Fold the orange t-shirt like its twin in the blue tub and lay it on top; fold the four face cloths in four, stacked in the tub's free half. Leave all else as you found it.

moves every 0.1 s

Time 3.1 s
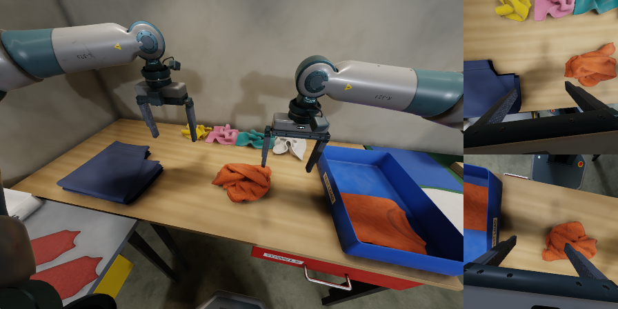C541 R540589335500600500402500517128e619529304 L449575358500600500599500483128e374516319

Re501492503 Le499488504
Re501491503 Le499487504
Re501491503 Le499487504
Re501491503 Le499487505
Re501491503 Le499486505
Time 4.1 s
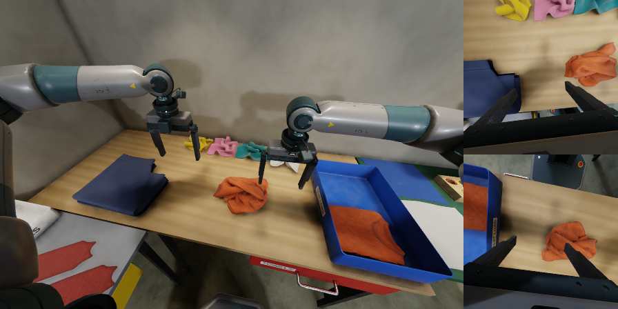C541 R540610335500600500402500517128e620542306 L449597358500600500599500483128e373526321

Re500489502 Le501484505
Re500489502 Le501484505
Re499489502 Le501484505
Re499489501 Le501485505
Re499490501 Le502486505
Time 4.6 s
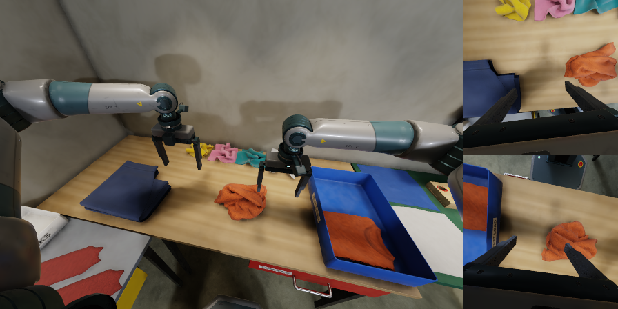C541 R540622335500600499402500517128e620549306 L449609358500600500599500483128e372531323

Re499492501 Le502488504
Re499493501 Le502490503
Re499495501 L501498499e502492503
R500498499e499495501 Le502493503
Re499496500 Le502495503
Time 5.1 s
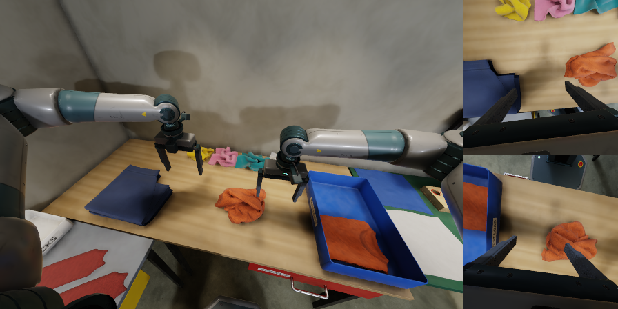C541 R540630335500600500402500517128e620553306 L449616358500600500599500483128e373534324

hold
hold
hold
hold
R501499500500507500496 L501499499500493500494
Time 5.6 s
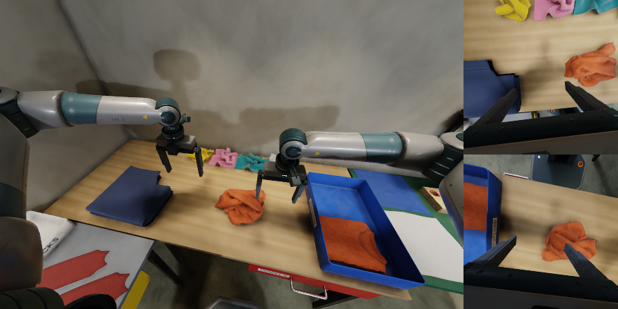C541 R540631335500600500402500518127e620554306 L449618358500600500599500483126e373535324

R500500501500514500491 L503501499500485500487
R500502503500521500500 L506504499500479500500
R499504506500523500496 L510507499500477500494
R499505509500524500500 L513510500500477500500
R498507511500523500495 L516513500500477500494e517501513
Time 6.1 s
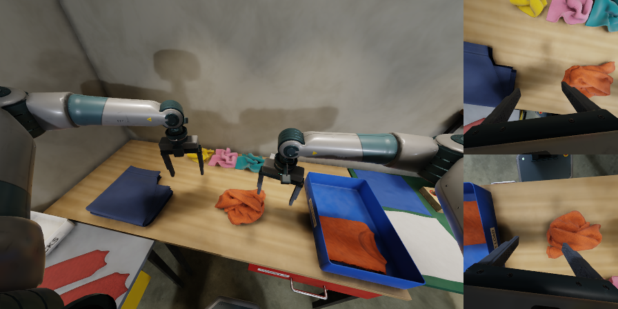C541 R540633338500600499410500544110e619555307 L452620358500600500599500511103e375536326

R498508513501523500500 L518516501500477500500e518503514
R498510514501523500496 L520518501500476500493
R497511515501524500500 L522520501501476500500
R497512517500524500495 L524520501501476500494
R496512518500524500500 L526522501501477500500
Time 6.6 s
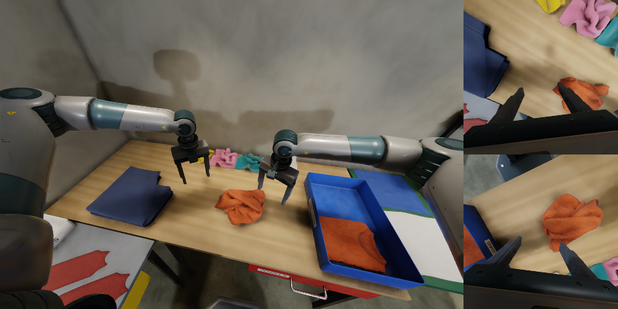C541 R539638344500600499429501571101e616559309 L460629359500600500590500543090e382539331

R497513519500523500496 L526523501500477500494
R497513519501523500500 L527524501500477500500
R496513520501523500496 L527524501500477500493
R496513519501523500500 L526523501501477500500
R496513519501523500495 L525522501501477499494e525514513
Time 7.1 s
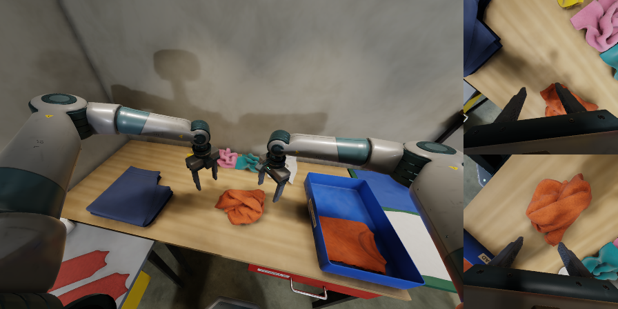C541 R537643352500600499455501589088e611563311 L471639360499600500572501569071e392544337

R497512517501524500500 L524521501501476499500e525512512
R497511517501524500496 L523520501500476500493
R498510515501524500500 L521519501500476500500
R498509514501523500495 L520517501500477500494
R498508511500523500500 L516514501501477500500
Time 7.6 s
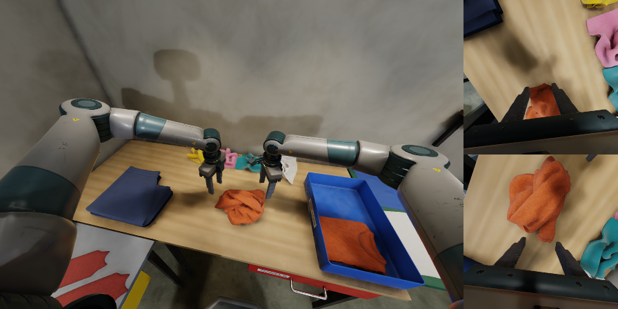C541 R536648358500600500487500599079e607567313 L479647360500600499546501589058e401549341

R498506510500523500496 L514511500501477500494
R498504507501523500500 L510508500501477500500
R499503504501522500500 L507505500500478499500
R499501502501516500500 L504502500500484499500
L502501499
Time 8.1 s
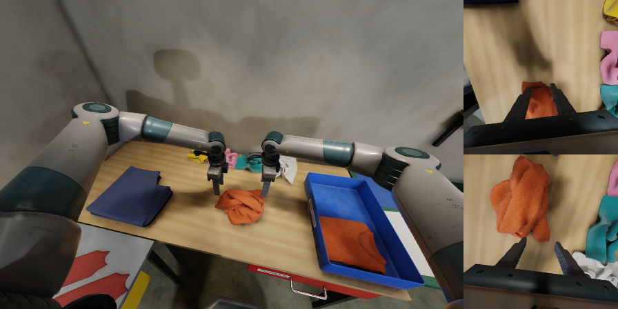C541 R536650361500600500515500599075e605569314 L483650361500600500519500598052e405552343

L501500498500496500500
R500499499500501500500
hold
L500499499
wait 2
R500498498 L499498498
hold
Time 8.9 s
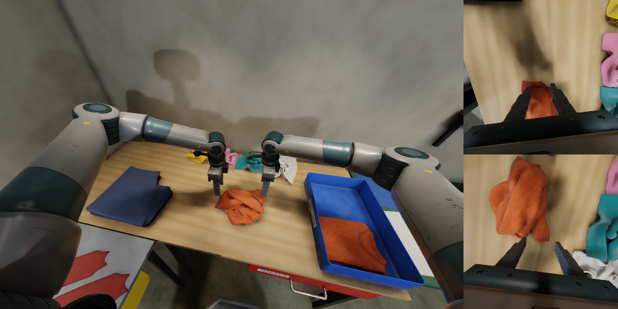C541 R536650361500600500517500599075e605569314 L483650361500600500517500599052e405552343

R500498498
hold
hold
R500504499500500500497 L500504499
R500510498500500500495 L500510499
R501520498 L500519499
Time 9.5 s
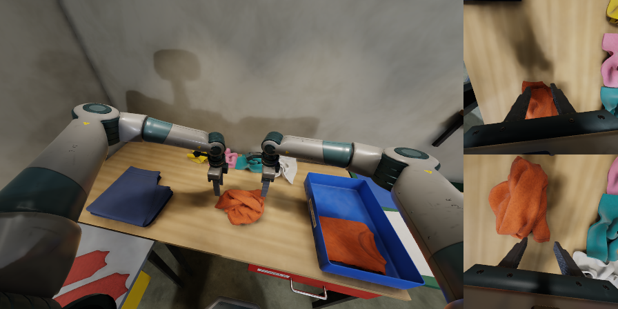C541 R535651361500600500517500599070e605570314 L483651361500600500517500599052e405553343

R501527499 L501527499e507515502
R501532499 L501531500501501500500
R501533499501500500496 L501533499
R501529498 L500528500
R501521499e497509499 L500522499
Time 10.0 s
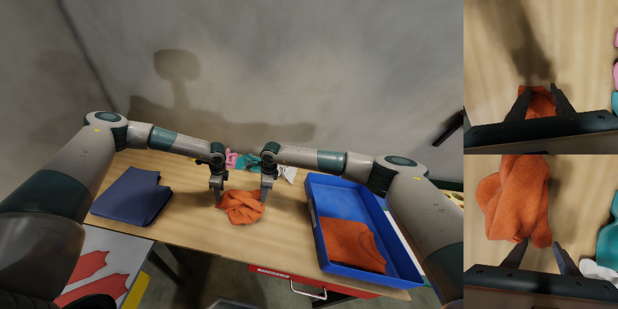C541 R536663361500600500517500599066e604577313 L483663361500600500518500598052e408559343

R500513498e497506500 L500513499
hold
hold
R501501499500500500500
hold
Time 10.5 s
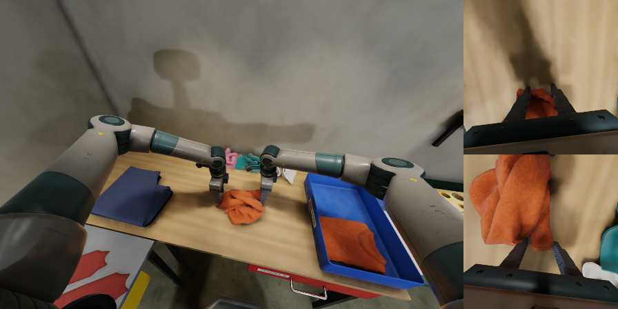C541 R536666361500600500517500599066e603578313 L483666361500600500518500598052e408562343

hold
hold
R500503499 L500501499
R500504499 L500502499
hold
R501504499 L500502499
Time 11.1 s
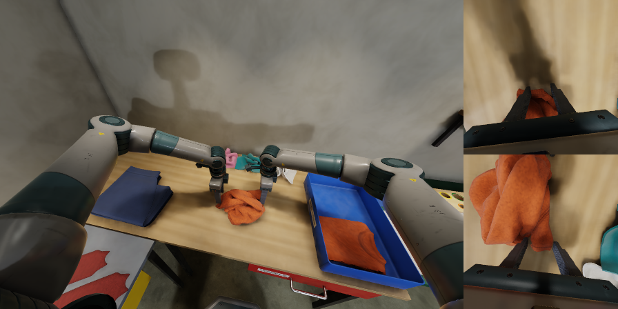C541 R536666361500600499517501599066e603578314 L483666361500600500518500598052e408562344

hold
hold
R501502499501500500493 L500501499500500500496
R501500499501500500486 L500501499500500500492
R501498499
R502497500501501499497 L500500500
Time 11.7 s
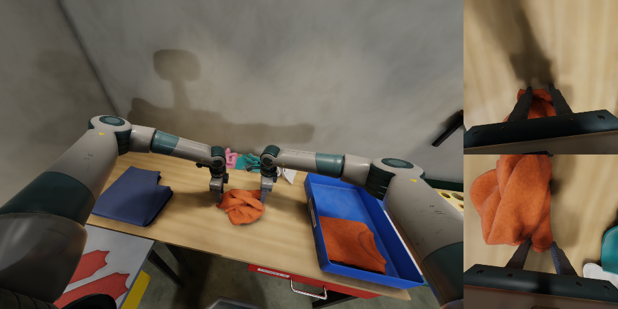C541 R536666361499600499517501599053e603578313 L483666361500600499518501598044e408562344

hold
R501497499
hold
R500498499501500500494 L500500499501500500492
hold
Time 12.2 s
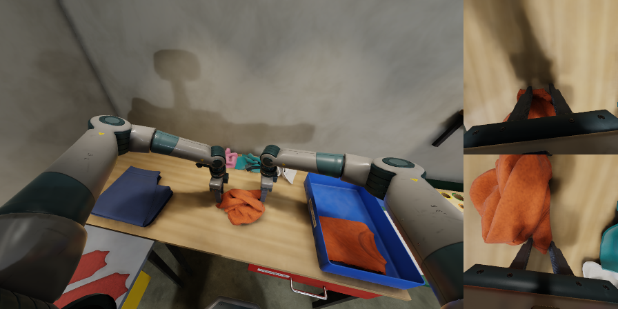C541 R536665361500600500518500598044e603577313 L483666361500600500518500598036e408562343

hold
hold
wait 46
R500499499500500500490 L500500499501500500493
R500500499
hold
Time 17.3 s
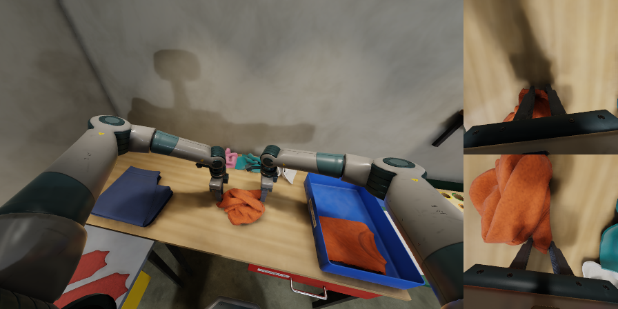C541 R536665361500600500518500598044e604577313 L483666361500600500518500598030e408562343

hold
hold
hold
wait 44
R500499499500500500492 L500500499500500500492
hold
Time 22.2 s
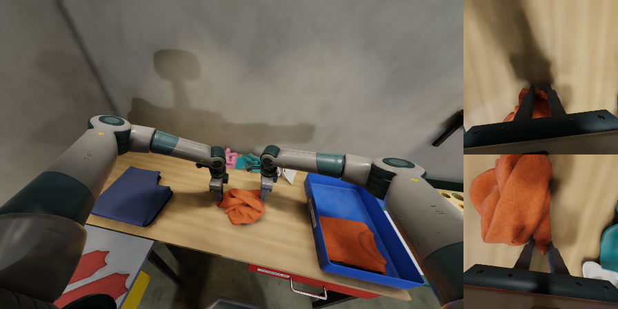C541 R536666361500600500518500598030e604578313 L483666361500600500518500598021e408562343

hold
hold
R500500499500500500491 L500500500500500500493
hold
hold
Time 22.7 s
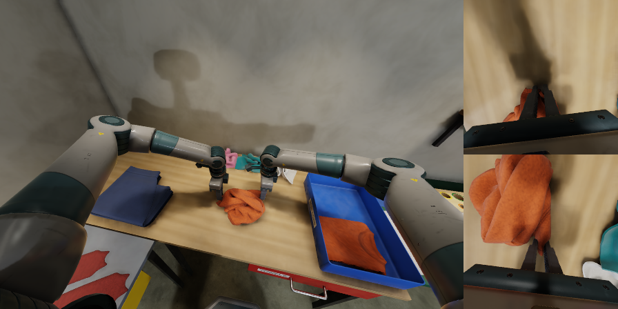C541 R536666361500600500518500598017e603578313 L483666361500600500518500598015e408562343

hold
R501500499500500500493 L500500499500500500494
hold
R501500499500500500497 L500500499500500500497
hold
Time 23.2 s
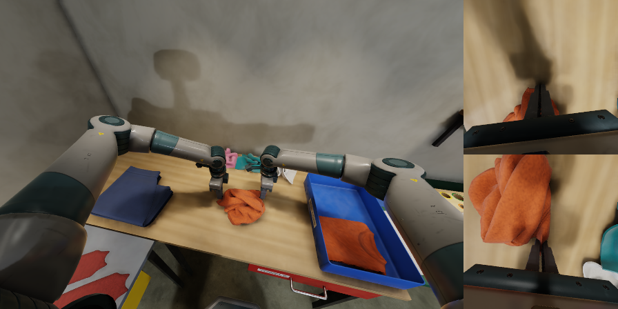C541 R536666361500600500518500598006e604578313 L483666361500600500518500598003e408562343

R500499499500500500503 L500500499501499500506
hold
hold
L500500499500500500497
hold
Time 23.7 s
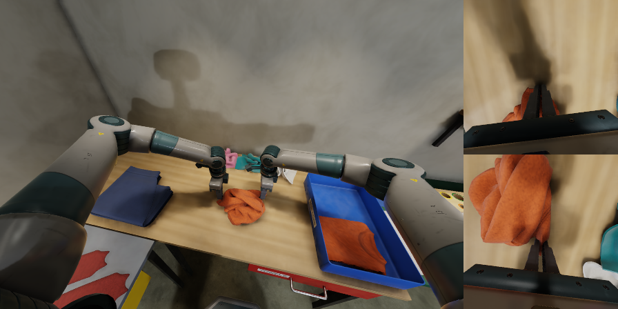C541 R536666361500600500518500598009e604578313 L483666361500600501517499599003e408562343

L500500499500501500506
hold
hold
L500500499500500500497
hold
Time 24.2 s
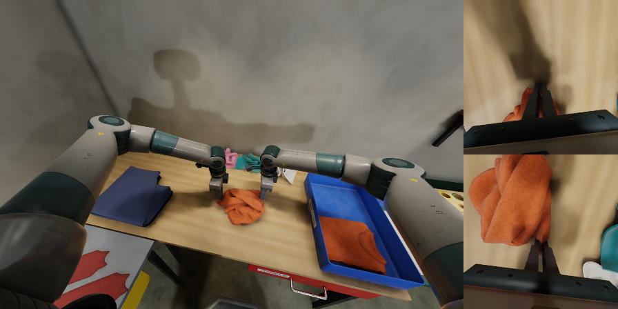C541 R536666361500600500518500598009e603578313 L483666361500600500518500598003e408562343

L500500499500500501506
hold
hold
L500500498500500500497
hold
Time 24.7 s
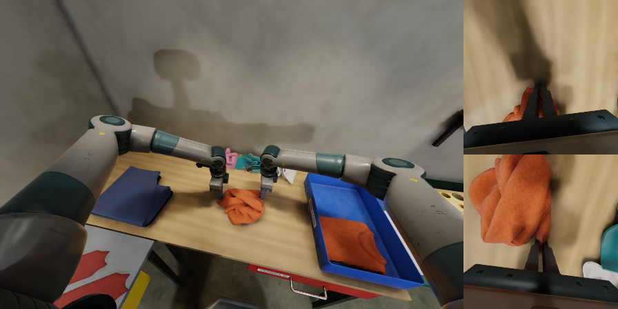C541 R536666361500600500518500598009e603578313 L483666361499600500518500598003e408562343

L500500499500500500506
hold
hold
L500500499500500500497
hold
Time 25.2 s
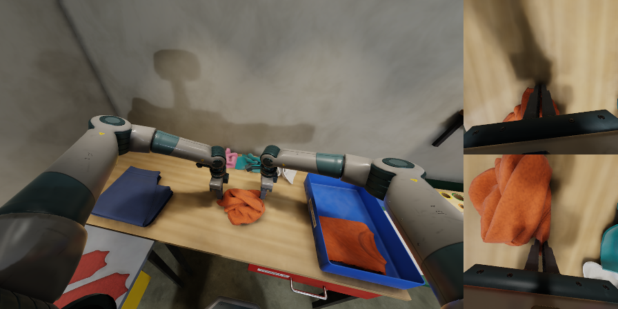C541 R536666361500600500518500598009e603578313 L483666361500600500518500598003e408562343

R500500499500500500495
hold
hold
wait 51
R500494499 L499494499
R500486498 L498486498
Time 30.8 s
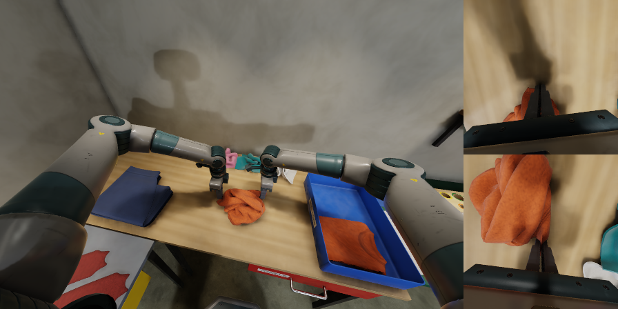C541 R536666361500600500517500598006e603578313 L483666361500600500518500598003e408562343

R501474496 L497473498
R501463495 L495462498
R501453493 L494452498e489471498
R501446493e505482501 L493446498e488467496
R501444492e508469501 L493443498e489465496
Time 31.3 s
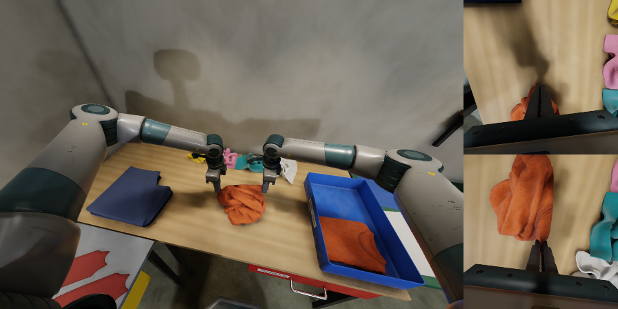C541 R536650359500600500517500598006e607571313 L480650360500600500518500598003e404553342

R502444491 L493443497
R502445491 L493444497500500500500
R502445491 L493445496
R502444490 L494443496
R502441489 L494441495
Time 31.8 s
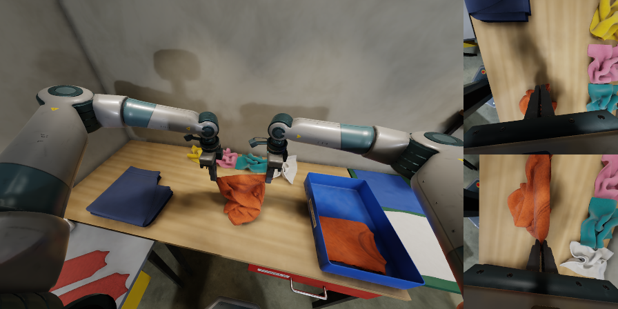C541 R537628356500600500518500598006e610557312 L478628360500600501518499598003e398540339

R502438488 L494437495e493466491
R502435487 L493435494e492464489
R502432486 L493432494e493463488
R502431486 L493431493
R503431485 L493431493
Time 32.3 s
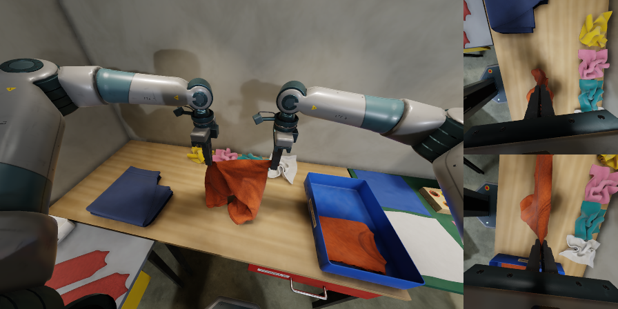C541 R538602351500600500517500598006e612543311 L475602358500600501518499598003e394526335

R503431485 L493432493
R503433485e499461493 L493433493
R503435486e498460492 L493435493
R502438487e498453488 L494438493
R502442487e497454487 L494442493
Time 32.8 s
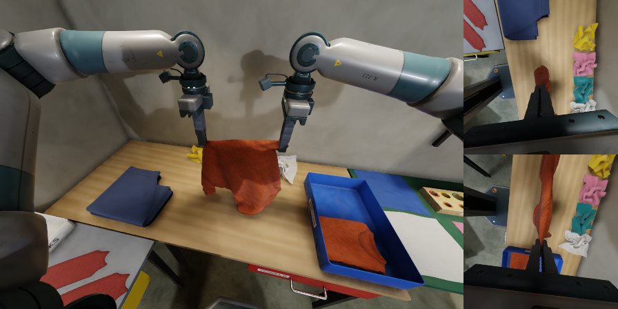C541 R538576346500600500517500598006e612527308 L472576356500600501518499598003e392514329

R502447488e496459488 L495447494
R502452489e496462487 L495452494
R502459490e496464486 L496459496
R502466491e496470488 L496466496
R502474493 L497475497
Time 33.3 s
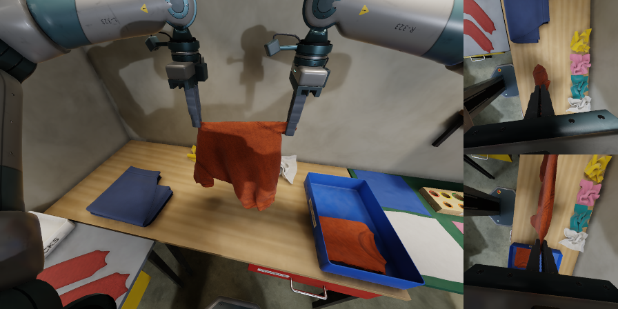C541 R539559343500600500518500598006e611510302 L471559354500600500518500598003e392506325

R502482495 L498482497
R502490497
hold
hold
hold
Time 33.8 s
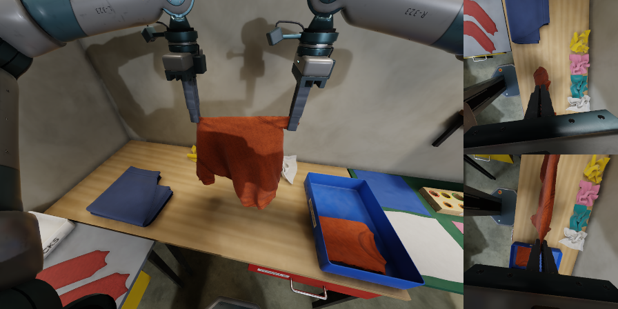C541 R539555342500600500518500598006e611507300 L470555354500600500518500598003e392504324

hold
hold
hold
R501500499
hold
